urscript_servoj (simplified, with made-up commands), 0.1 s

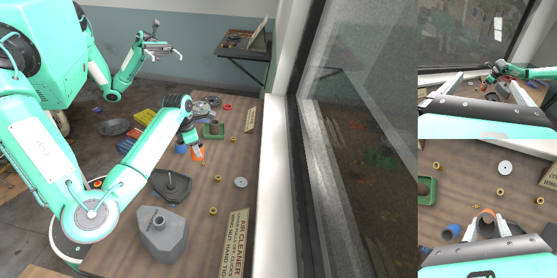R joints 41 42 -55 117 -136 93 53, 537 -192 873, 28 2 -96, 9 -100 0, 40. L joints 5 17 1 140 -103 67 -19, 449 105 1117, 44 -90 -7, -89 -44 14, 110. Torso joints 672. Camera 478 -768 1414, 13 75 -64, 99 -15 2
right: servoj([0.7099, 0.7285, -0.9653, 2.0398, -2.3758, 1.6213, 0.9305])
right: rq_move(163)
left: servoj([0.0906, 0.2994, 0.0130, 2.4372, -1.8040, 1.1683, -0.3399])
left: rq_move(0)
set_torso([0.672])

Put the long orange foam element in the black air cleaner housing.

right: servoj([0.6497, 0.8326, -0.9326, 2.1907, -2.3600, 1.6486, 1.0112])
right: rq_move(170)
left: servoj([0.0908, 0.2993, 0.0127, 2.4369, -1.8051, 1.1683, -0.3395])
